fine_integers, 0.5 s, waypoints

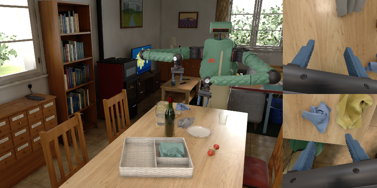R 583 -280 279, 0 0 -100, 36 -93 0, 61. L 670 -18 109, 30 -10 -95, -30 -95 1, 61. Base. Camera 2655 320 811, -87 -40 -30, -42 91 0
58339,-27974,27880,-30874,-5772,37,6096,67015,-1798,10938,30107,-4655,4850,6113,0,0,0

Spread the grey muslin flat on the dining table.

59175,-29442,27272,-30689,-6740,19,6096,69521,-4280,7541,29700,-5293,5734,6113,0,-2,-4
